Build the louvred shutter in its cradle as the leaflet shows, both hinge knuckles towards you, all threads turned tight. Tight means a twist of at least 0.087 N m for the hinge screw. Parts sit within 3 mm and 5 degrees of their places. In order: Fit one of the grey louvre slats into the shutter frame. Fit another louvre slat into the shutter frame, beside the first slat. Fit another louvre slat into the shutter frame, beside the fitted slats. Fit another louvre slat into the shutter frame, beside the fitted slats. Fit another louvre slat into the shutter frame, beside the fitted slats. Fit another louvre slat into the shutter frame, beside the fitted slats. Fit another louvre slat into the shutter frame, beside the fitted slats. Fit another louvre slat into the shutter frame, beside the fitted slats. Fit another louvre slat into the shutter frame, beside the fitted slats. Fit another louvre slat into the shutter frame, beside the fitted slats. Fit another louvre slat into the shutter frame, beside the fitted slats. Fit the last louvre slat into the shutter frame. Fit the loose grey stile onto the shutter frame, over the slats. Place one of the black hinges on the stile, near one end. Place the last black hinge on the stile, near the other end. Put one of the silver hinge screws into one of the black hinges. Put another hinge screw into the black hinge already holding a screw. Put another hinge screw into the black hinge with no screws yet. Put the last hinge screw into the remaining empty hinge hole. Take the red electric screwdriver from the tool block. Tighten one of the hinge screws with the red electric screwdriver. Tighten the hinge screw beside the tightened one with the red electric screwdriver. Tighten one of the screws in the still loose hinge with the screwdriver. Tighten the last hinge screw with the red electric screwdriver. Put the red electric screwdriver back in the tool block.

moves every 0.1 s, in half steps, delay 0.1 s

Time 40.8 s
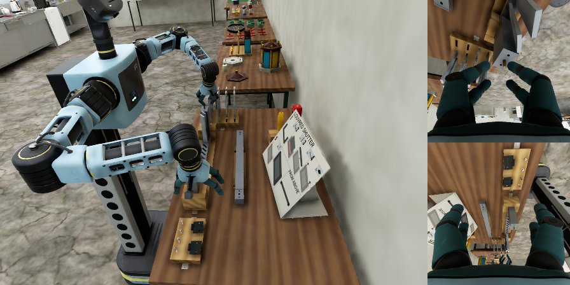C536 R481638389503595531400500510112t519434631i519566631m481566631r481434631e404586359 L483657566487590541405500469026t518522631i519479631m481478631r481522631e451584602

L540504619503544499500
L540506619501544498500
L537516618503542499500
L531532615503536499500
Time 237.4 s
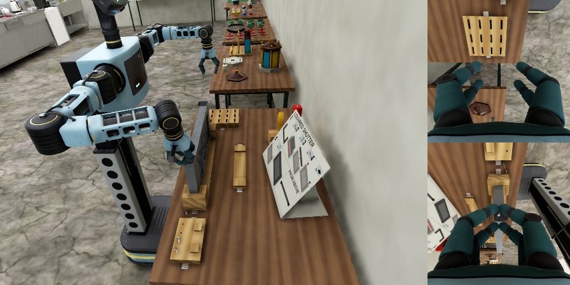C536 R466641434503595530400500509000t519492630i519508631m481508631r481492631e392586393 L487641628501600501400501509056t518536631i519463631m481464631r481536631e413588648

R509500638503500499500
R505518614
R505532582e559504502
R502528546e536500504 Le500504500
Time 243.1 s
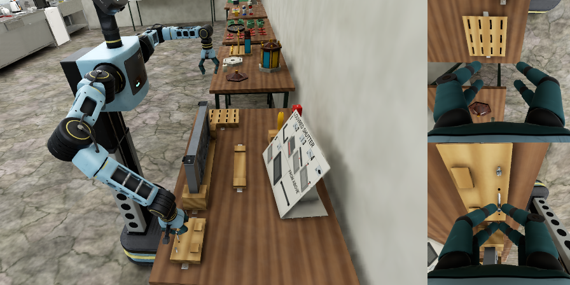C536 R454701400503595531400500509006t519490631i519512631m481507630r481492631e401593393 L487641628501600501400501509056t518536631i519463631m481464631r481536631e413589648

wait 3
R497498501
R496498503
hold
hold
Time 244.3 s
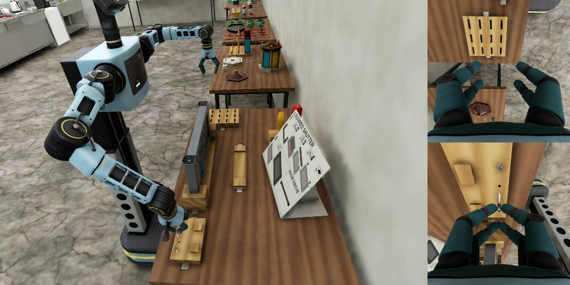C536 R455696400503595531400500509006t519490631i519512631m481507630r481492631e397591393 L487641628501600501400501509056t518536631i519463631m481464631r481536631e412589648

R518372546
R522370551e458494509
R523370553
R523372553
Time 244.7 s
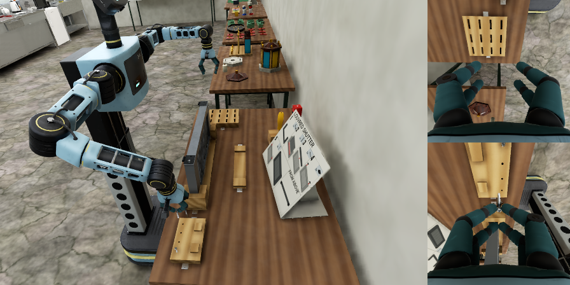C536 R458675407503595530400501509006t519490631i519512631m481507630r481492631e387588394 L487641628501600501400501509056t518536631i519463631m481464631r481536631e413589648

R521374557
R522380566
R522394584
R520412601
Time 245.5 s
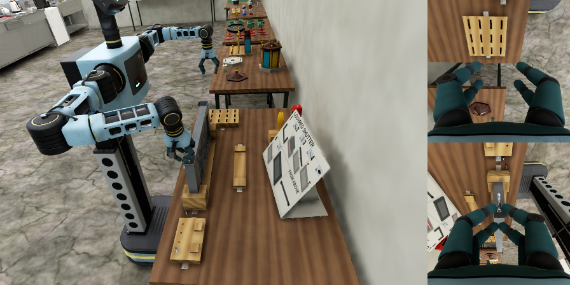C536 R466641435503595530400500509006t519490631i519512631m481507630r481492631e392587393 L487641628501600501400501509056t518536631i519463631m481464631r481536631e413589648

R506518612
R503532581
R501530545
hold
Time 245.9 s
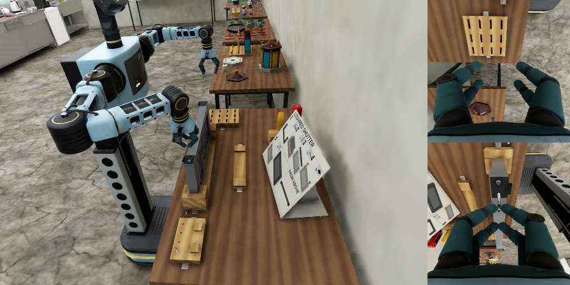C536 R468643455503595530400500509006t519490631i519512631m481507630r481492631e404587393 L487641628501600501400501509056t518536631i519463631m481464631r481536631e413589648

hold
hold
hold
hold
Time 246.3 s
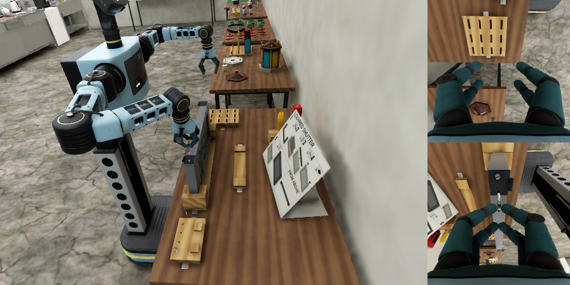C536 R467645457503595531400500509006t519490631i519512631m481507630r481492631e406587393 L487641628501600501400501509056t518536631i519463631m481464631r481536631e412589648

hold
hold
R499500497
hold
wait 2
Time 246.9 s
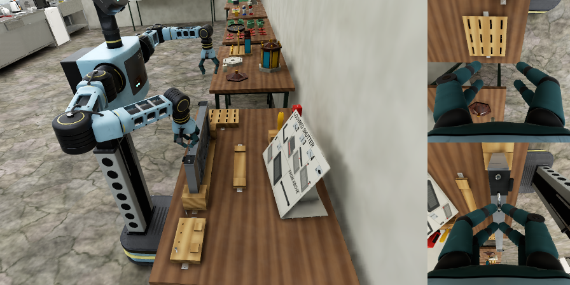C536 R468646457503595531400500509006t519490631i519512631m481507630r481492631e406587393 L487641628501600500400501509056t518536631i519463631m481464631r481536631e412589648

R500510504
R501522507
R500524509
R499518506
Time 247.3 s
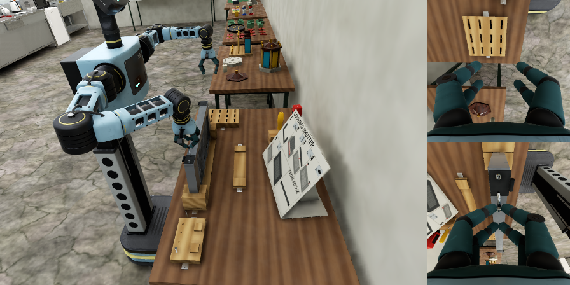C536 R468647458503595531400500509006t519490631i519512631m481507630r481492631e407588393 L487641628501600500400501509056t518536631i519463631m481464631r481536631e412589648

hold
hold
R497500501
hold
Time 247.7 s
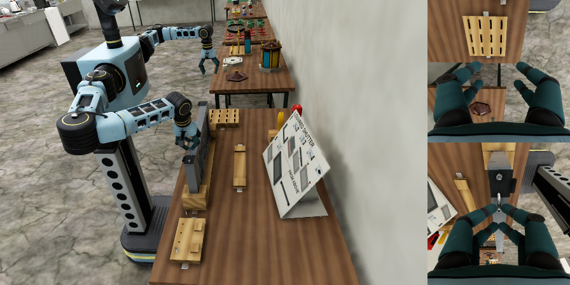C536 R468649458503595531400500509006t519490631i519512631m481507630r481492631e408588393 L487641628501600500400501509056t518536631i519463631m481464631r481536631e412589648

hold
hold
R497502501
R498504504
R497506505
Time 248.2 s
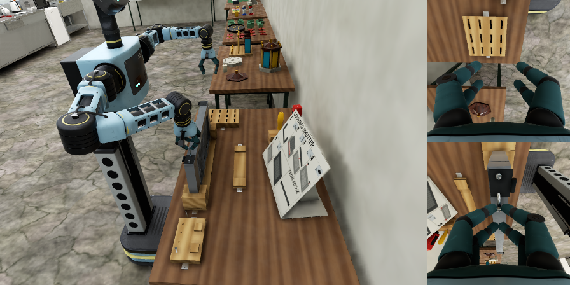C536 R468650459503595531400500509006t519490631i519512631m481507630r481492631e408588393 L487641628501600500400501509056t518536631i519463631m481464631r481536631e412589648

R498506504
R497506501
R496508498e504494500
hold
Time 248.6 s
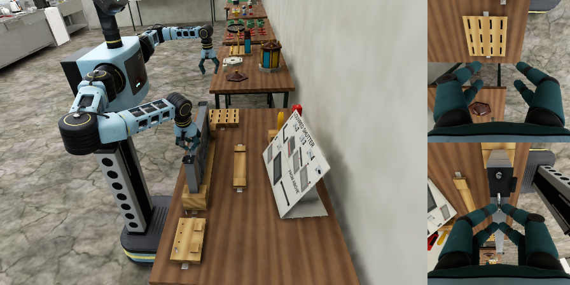C536 R468651459503595531400500509006t519490631i519512631m481507630r481492631e409589394 L487641628501600500400501509056t518536631i519463631m481464631r481536631e412589648

hold
hold
hold
hold
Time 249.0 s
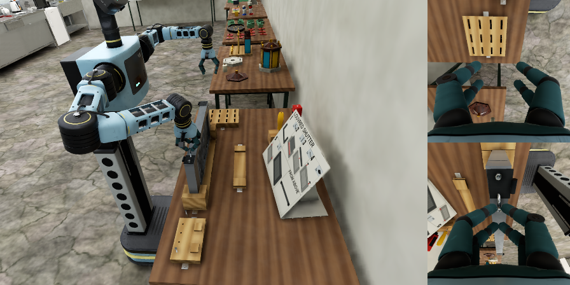C536 R468652459503595531400500509006t519490631i519512631m481507630r481492631e409588394 L487641628501600500400501509056t518536631i519463631m481464631r481536631e412588648

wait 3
R496498500
hold
hold
R498500499
hold
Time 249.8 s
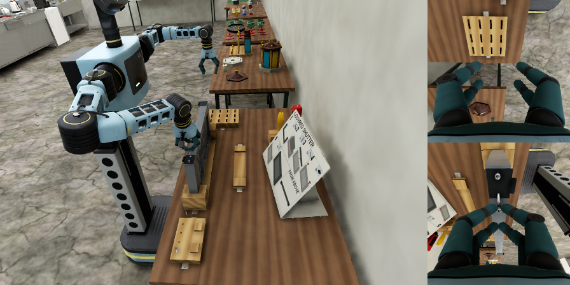C536 R468651459503595531400500509006t519490631i519512631m481507630r481492631e408588394 L487641628501600500400501509056t518536631i519463631m481464631r481536631e412588648

R498506499
R497514496
R497522496
R497526496
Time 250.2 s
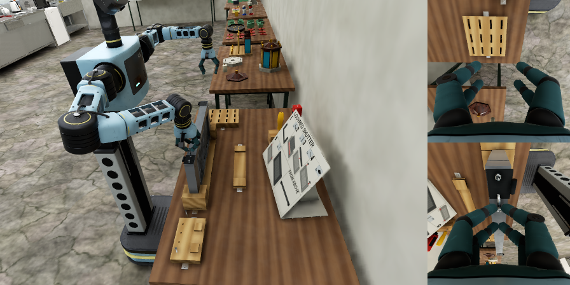C536 R468652459503595531400500509006t519490631i519512631m481507630r481492631e409588394 L487641628501600500400501509056t518536631i519463631m481464631r481536631e412588648

R498522499
R498518499
R498510499
hold
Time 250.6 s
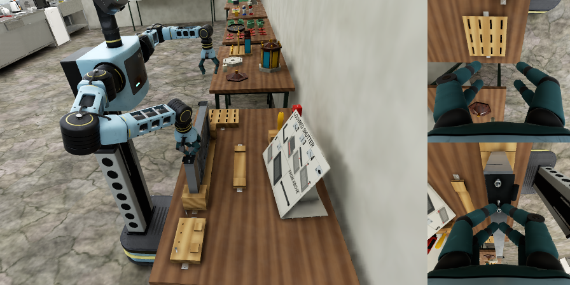C536 R468657459503595531400500509006t519490631i519512631m481507630r481492631e409589394 L487641628501600500400501509056t518536631i519463631m481464631r481536631e412588648

hold
R498500499
hold
hold
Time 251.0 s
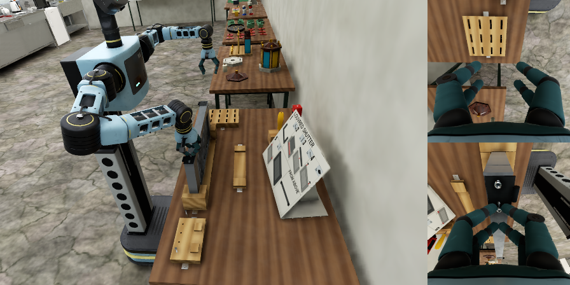C536 R468657459503595531400500509006t519490631i519512631m481507630r481492631e409589394 L487641628501600500400501509056t518536631i519463631m481464631r481536631e412588648

Rt500501500i500498500
Rt500499500i500499500m500499500
Rt500498500i500502500m500502500r500498500
Rt500496500i500505500m500505500r500495500
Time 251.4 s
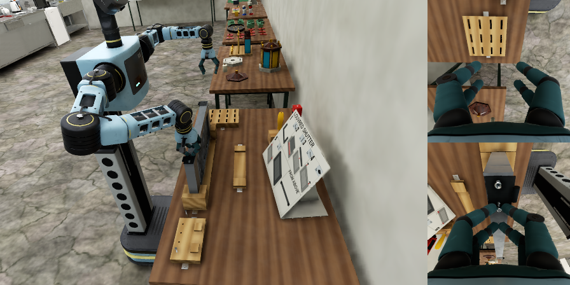C536 R468657459503595531400500509007t519489631i519512632m481507631r481492631e409589394 L487641628501600500400501509056t518536631i519463631m481464631r481536631e412588648

Rt500496500
Ri500501500m500506500r500495500
Rt500499500
hold
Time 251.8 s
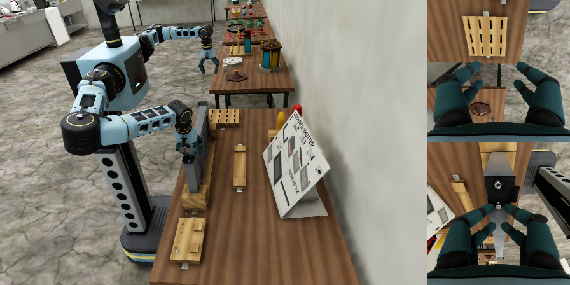C536 R468657459503595531400500509015t519485631i519516631m481513631r481486631e409589394 L487641628501600500400501509056t518536631i519463631m481464631r481536631e412588648

hold
R498498499
R498494499m500501501
R498488499
R495478491
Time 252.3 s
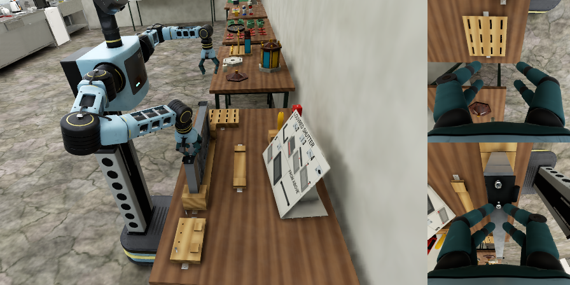C536 R468657459503595531400500509014t519485631i519515631m481515631r481486631e409589394 L487641628501600500400501509056t518536631i519463631m481464631r481536631e412588648

R491468478
R483466447
R473476414
R465490383
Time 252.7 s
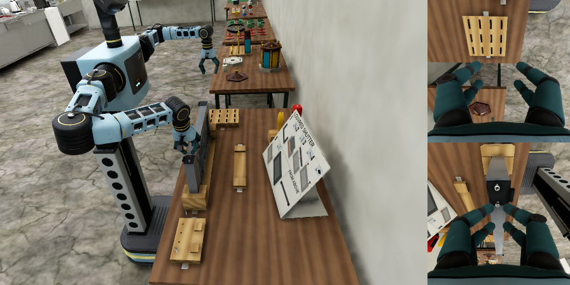C536 R467652454503595531400500509014t519485631i519515631m481515631r481486631e405588393 L487641628501600500400501509056t518536631i519463631m481464631r481536631e412588648

R460498370e400500505
R460508366e411502510
R462518366e428506512 Le503506499
R467534371e446502512
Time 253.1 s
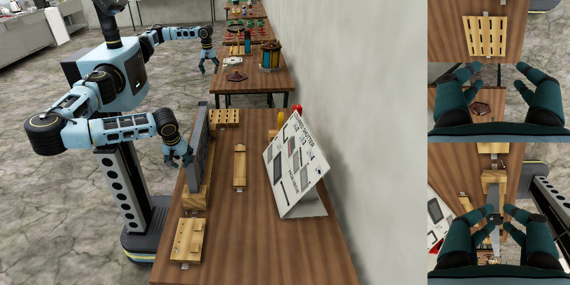C536 R460652429503595531400500509014t519485631i519515631m481515632r481486631e385587394 L487641628501600500400501509056t518536631i519463631m481464631r481536631e413589648

R470552377e468502511
R474574388e488502503
R477592400
R482608414
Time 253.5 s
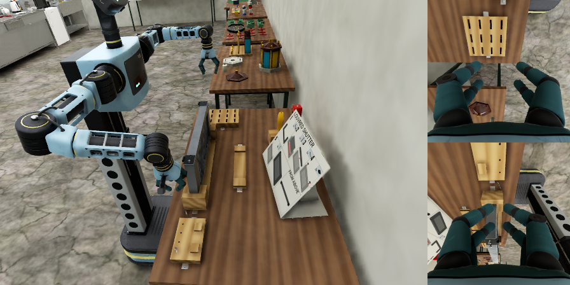C536 R456663410503595532400500509014t519485631i519515631m481515632r481486631e381588395 L487641628501600500400501509056t518536631i519463631m481464631r481536631e413589648

R486618427
R491624436
R492626438
R493628441
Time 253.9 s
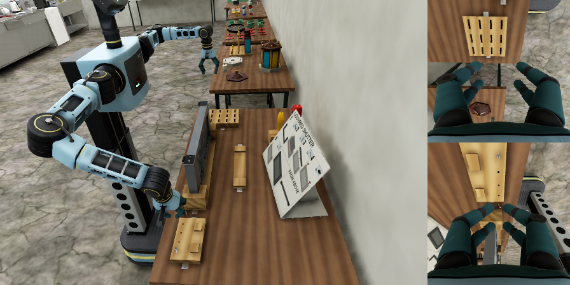C536 R454681399503595532400500509014t519485631i519515631m481515632r481486631e387588394 L487641628501600501400501509056t518536631i519463631m481464631r481536631e413589648

R492628443
R493620454
R494602471
R497574488
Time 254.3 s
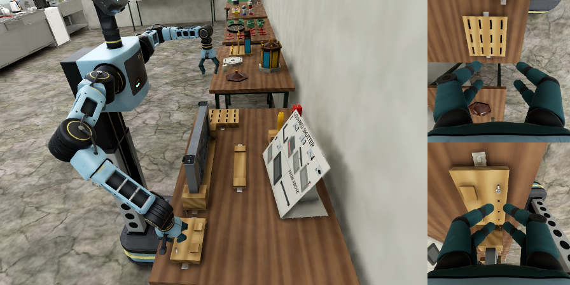C536 R453702390503595532400500509014t519485631i519515631m481515632r481486631e401593393 L487641628501600501400501509056t518536631i519463631m481464631r481536631e413589648

hold
R497516501
hold
hold
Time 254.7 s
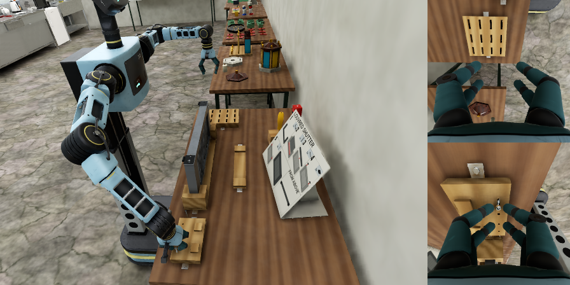C536 R453709389503595531400500509014t519485631i519515631m481515632r481486631e408598394 L487641628501600501400501509056t518536631i519463631m481464631r481536631e412589648

hold
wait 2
R501498503
hold
hold
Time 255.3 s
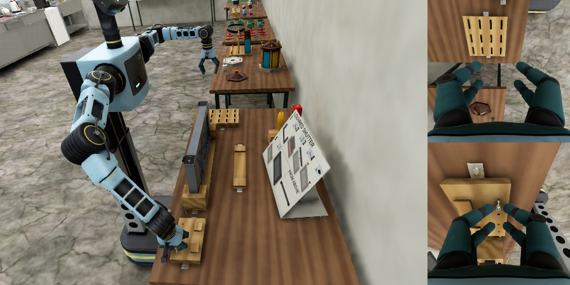C536 R453709389503595531400500509014t519485631i519515631m481515632r481486631e408598394 L487641628501600501400501509056t518536631i519463631m481464631r481536631e412589648

hold
R498502499t500505500i500494500m500494500r500504501
R498504499
Rt500505500i500494500m500494500r500504501
Rt500501500i500499500m500494500r500506500
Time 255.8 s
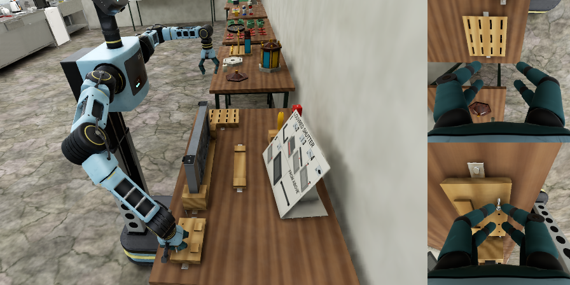C536 R453709389503595531400500509007t519488631i519512632m481512632r481488631e408598394 L487641628501600501400501509056t518536631i519463631m481464631r481536631e412589648

Rm500494499r500506499
Rt500502499i500496499m500498499r500503499
hold
Rt500503499m500499499
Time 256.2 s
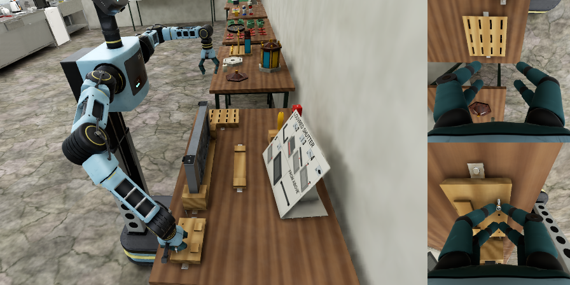C536 R453710389503595531400500509006t519489631i519511632m481507631r481492631e408598395 L487641628501600501400501509056t518536631i519463631m481464631r481536631e412589648

hold
hold
Ri500496498
hold
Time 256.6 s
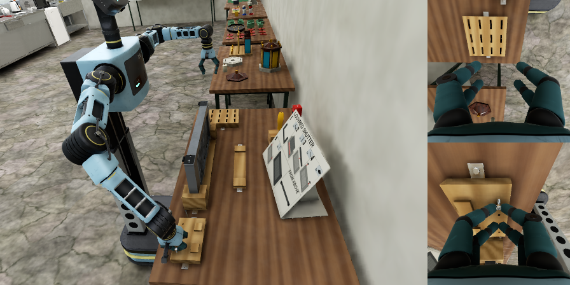C536 R453710389503595531400500509004t519490631i519510632m481507631r481492631e408598395 L487641628501600501400501509056t518536631i519463631m481464631r481536631e412589648

R498494499
R498490499
R500482500
R499476502
R499468502
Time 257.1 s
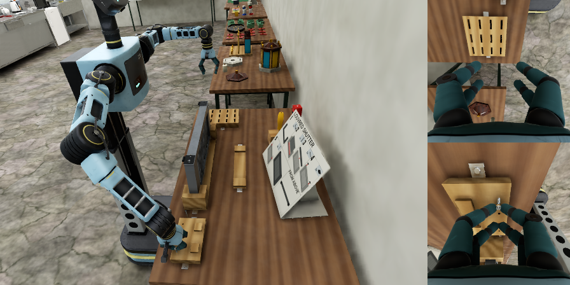C536 R453708389503595531400500509003t519490631i519510631m481507631r481492631e407597394 L487641628501600501400501509056t518536631i519463631m481464631r481536631e412589648

R497464501
R499464502
R497470501
hold
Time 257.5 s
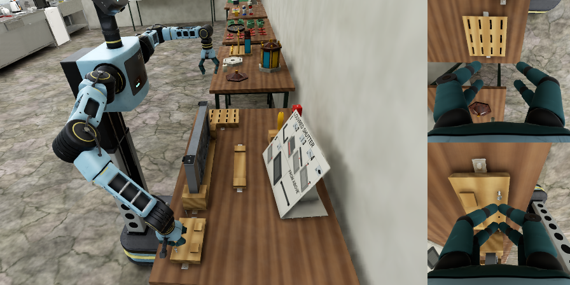C536 R453702389503595531400500509000t519491631i519507630m481507631r481492631e403595393 L487641628501600501400501509056t518536631i519463631m481464631r481536631e412589648

hold
hold
hold
hold
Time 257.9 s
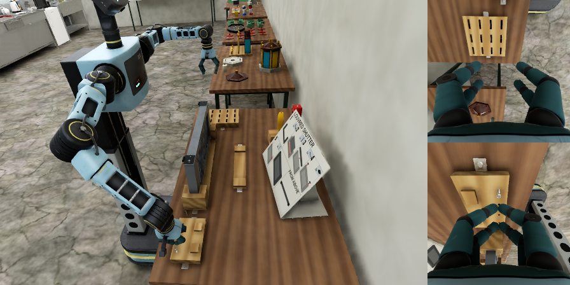C536 R453701389503595531400500509000t519491631i519507630m481507631r481492631e402594393 L487641628501600501400501509056t518536631i519463631m481464631r481536631e413589648

hold
hold
hold
hold
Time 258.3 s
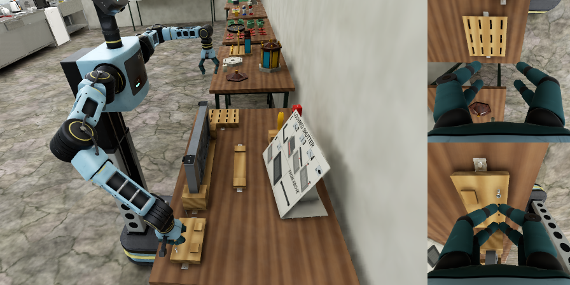C536 R453701389503595531400500509000t519491631i519507630m481507631r481492631e402594393 L487641628501600501400501509056t518536631i519463631m481464631r481536631e413589648

hold
hold
hold
hold
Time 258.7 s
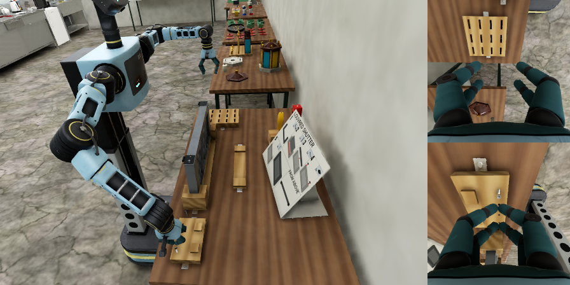C536 R453701389503595531400500509000t519491631i519507630m481507631r481492631e402594393 L487641628501600501400501509056t518536631i519463631m481464631r481536631e413589648

hold
hold
hold
hold
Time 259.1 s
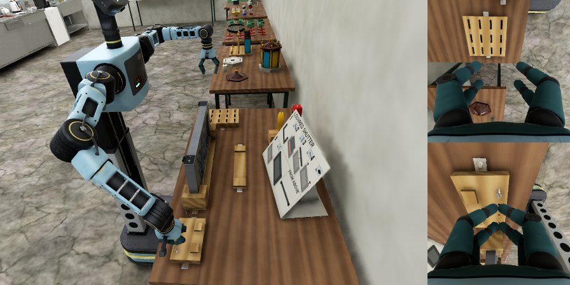C536 R453701389503595531400500509000t519491631i519507630m481507631r481492631e402594393 L487641628501600501400501509056t518536631i519463631m481464631r481536631e412589648

hold
hold
hold
hold
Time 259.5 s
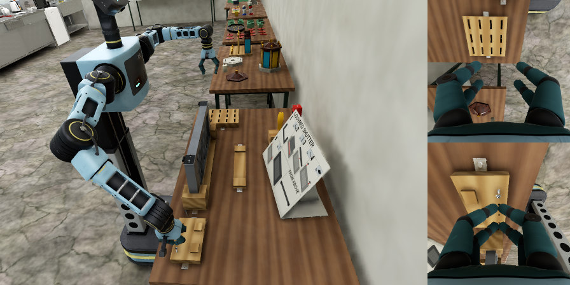C536 R453701389503595531400500509000t519491631i519507630m481507631r481492631e402594393 L487641628501600501400501509056t518536631i519463631m481464631r481536631e413589648

hold
hold
hold
hold
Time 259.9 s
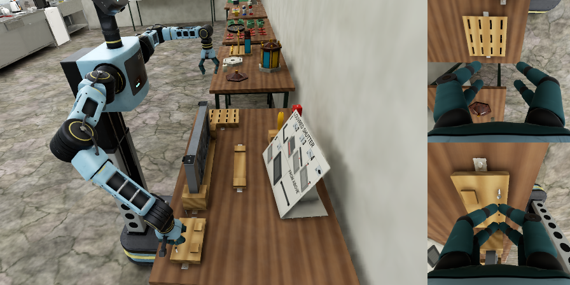C536 R453701389503595531400500509000t519491631i519507630m481507631r481492631e402594393 L487641628501600501400501509056t518536631i519463631m481464631r481536631e413589648

hold
hold
hold
hold
